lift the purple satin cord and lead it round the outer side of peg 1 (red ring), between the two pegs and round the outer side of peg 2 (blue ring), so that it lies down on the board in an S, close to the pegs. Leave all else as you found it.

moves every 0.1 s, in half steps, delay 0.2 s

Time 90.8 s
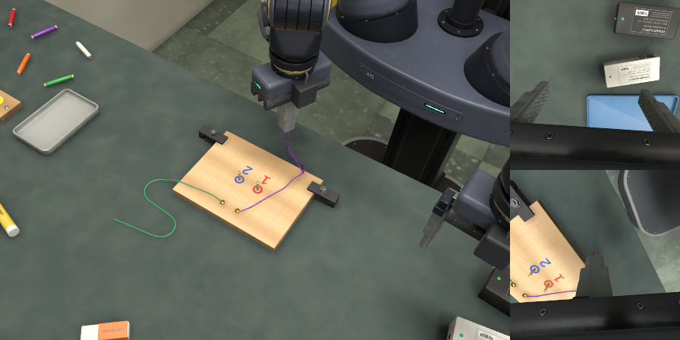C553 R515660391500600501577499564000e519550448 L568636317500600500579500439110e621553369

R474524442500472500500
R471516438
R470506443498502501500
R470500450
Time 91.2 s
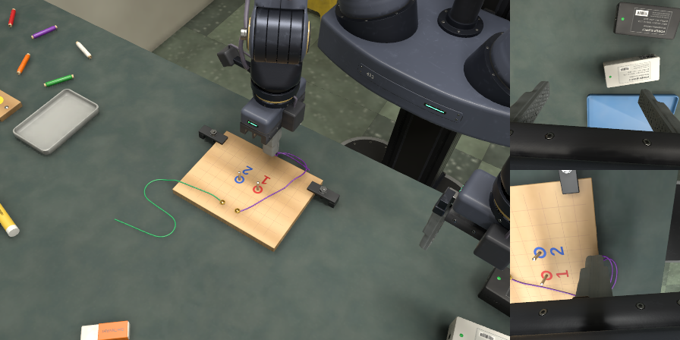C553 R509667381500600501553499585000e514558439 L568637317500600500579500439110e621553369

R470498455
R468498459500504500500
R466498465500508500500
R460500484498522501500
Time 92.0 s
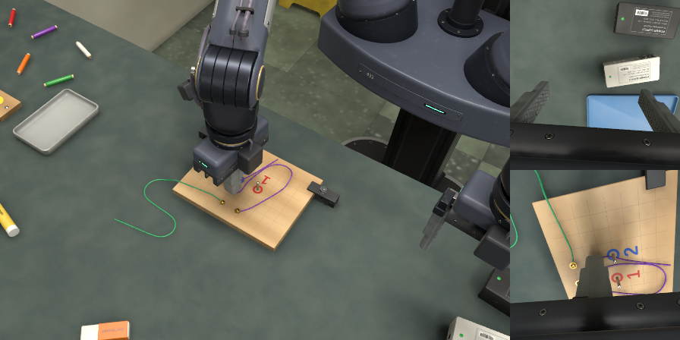C553 R494667368500600500572500570000e510565433 L568637317500600500579500439110e621552369

R526498558500592500500
R535498556500594500500e545462515
R536498555500594500500
R540498553500594500500
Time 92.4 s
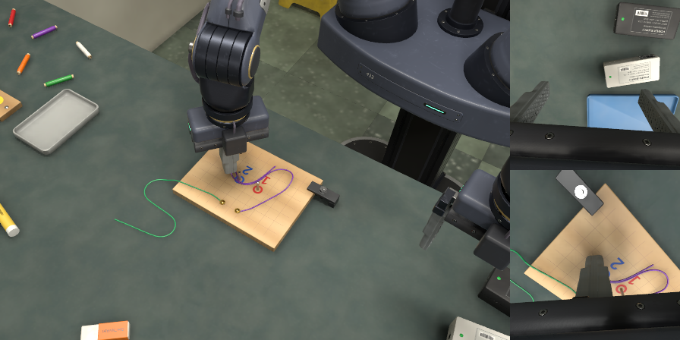C553 R496667380500600500599500512000e517557437 L568636317500600500579500439110e621553369

R541498554500594500500
R546498558500594500500
R550500557500592500500
R549506551502590499500
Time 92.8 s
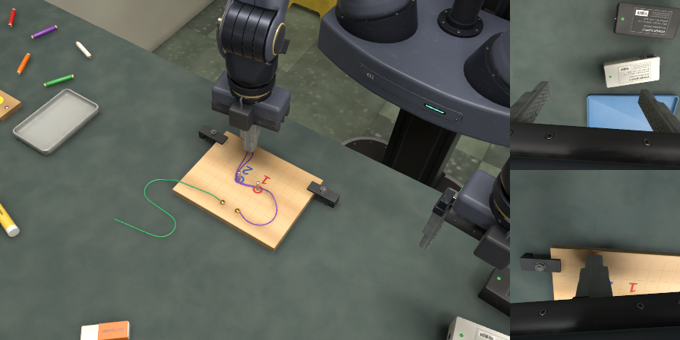C553 R505667391500600499583500444000e528550441 L568636317500600500579500439110e621553369

R542510542502586499500
R532512531500574500500
R525512524500562500500
R515506514500536500500
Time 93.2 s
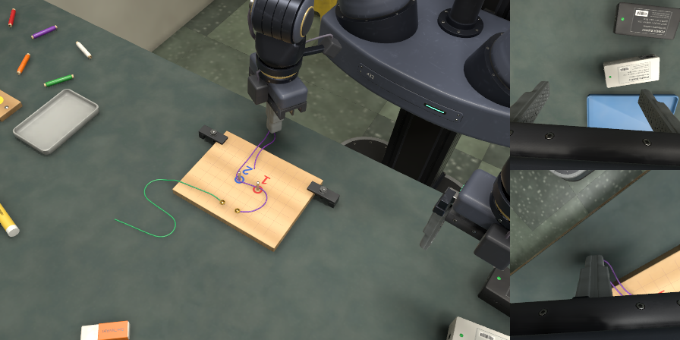C553 R515669401500600500531500405000e538546442 L568636317500600500579500439110e621553369

hold
hold
R500500503500500500500
R500500503500500500520
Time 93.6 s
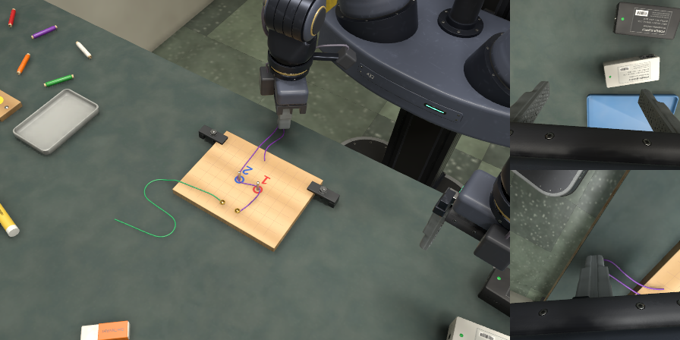C553 R517670404500600500509500400000e540546441 L568637317500600500579500439110e621553369

hold
hold
hold
hold
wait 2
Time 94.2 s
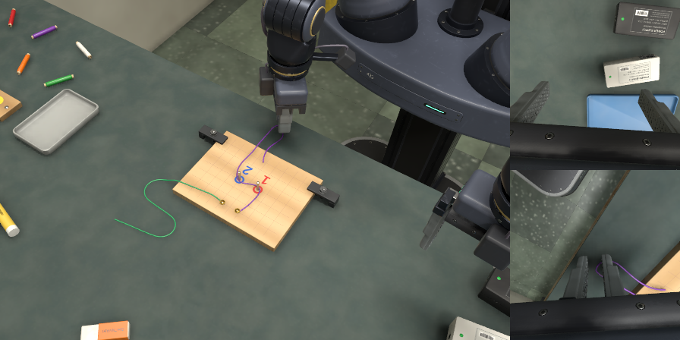C553 R517670404500600500509500400020e540546441 L568637317500600500579500439110e621553369

hold
hold
hold
R503498500
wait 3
R500484500
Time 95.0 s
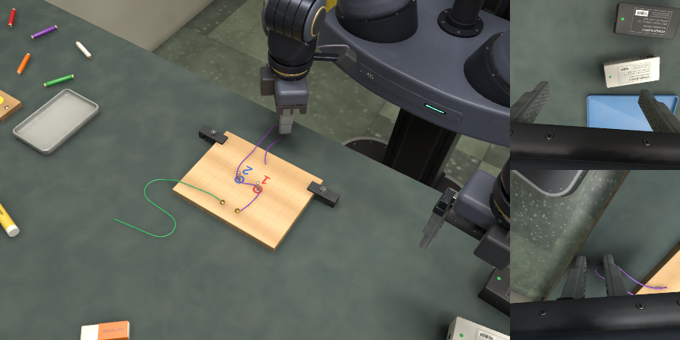C553 R517670403500600500509500400020e540546441 L568637317500600500579500439110e621553369

R500464503
R499438506
R497418510
R490410517
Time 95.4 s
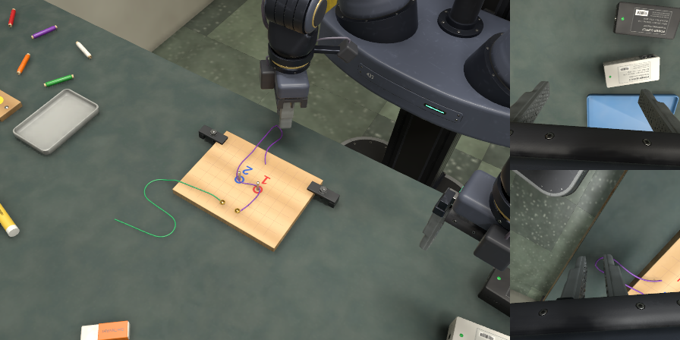C553 R517663404500600500509500400020e542543447 L568637317500600500579500439110e621553369

R487416524
R488436521
R493456515
R497478507
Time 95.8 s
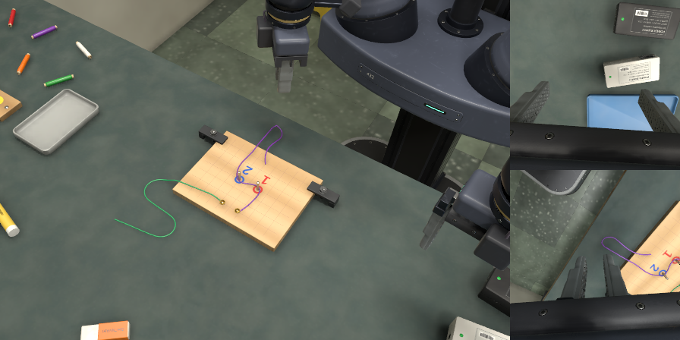C553 R515645407500600499509499400020e542538463 L568636317500600500579500439110e621553369

hold
hold
hold
hold
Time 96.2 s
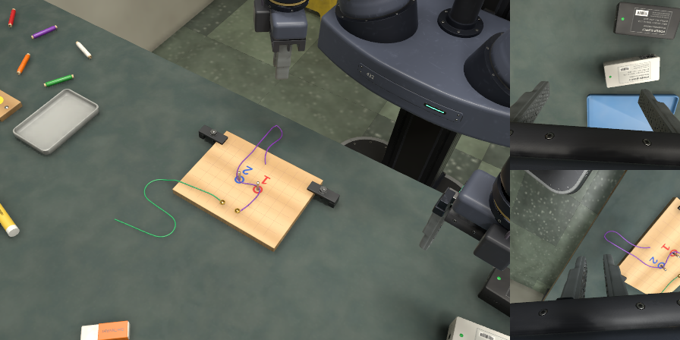C553 R514643408500600500509500400020e542538465 L568637317500600500579500439110e621553369

hold
hold
hold
hold
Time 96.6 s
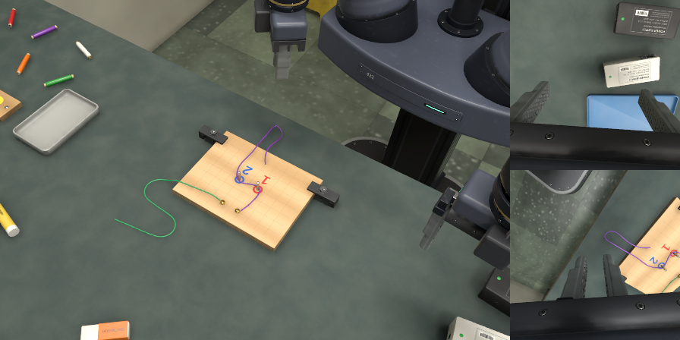C553 R514643408500600500509500400020e542538465 L568637317500600500579500439110e621553369

hold
hold
hold
hold
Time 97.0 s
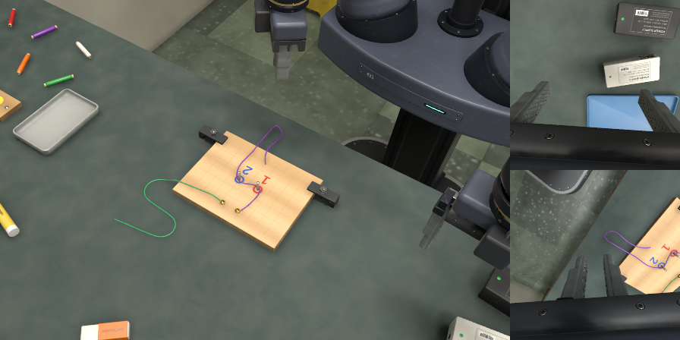C553 R514643408500600500509500400020e542538465 L568636317500600500579500439110e621553369

done
